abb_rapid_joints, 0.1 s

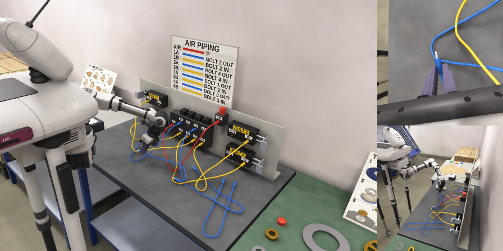R joints -58 105 101 115 -96 -99 -157, 639 100 918, -21 38 -90, 96 24 -13, 12. Torso joints 649. Base. Camera -150 -853 1705, 69 57 -46, 65 -76 4
MoveAbsJ [-57.7,104.8,101.4,114.9,-96.3,-99.4,-157.0], vmax, fine, tool0;
g_MoveTo 11.7;
Set_torso [649.2];
Set_base [0.0,0.0,0.0];

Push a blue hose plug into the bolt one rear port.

MoveAbsJ [-63.2,108.9,96.1,119.5,-94.7,-100.0,-142.3], vmax, fine, tool0;
g_MoveTo 0.0;
Set_base [0.2,0.0,0.0];
